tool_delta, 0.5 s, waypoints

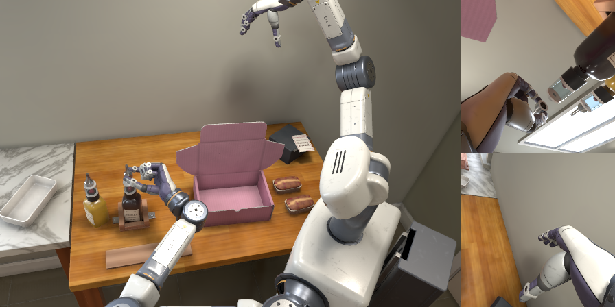R 136 546 1051, 0 100 0, -85 0 52, 96, tips 15 -12 123, 21 106 124, 4 106 125, -13 107 122, -28 104 102. L -211 835 739, -97 -23 4, -4 -1 -100, 9, tips 16 -31 124, 15 -63 126, 6 -45 63, -10 -43 56, -22 -42 51. Base. Camera 1900, 6 70 71, 100 -9 0

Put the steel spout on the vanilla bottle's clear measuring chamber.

R500500500 L515495499498494497491t501490497i502511497m500501501r500501500l501501501 B500500500
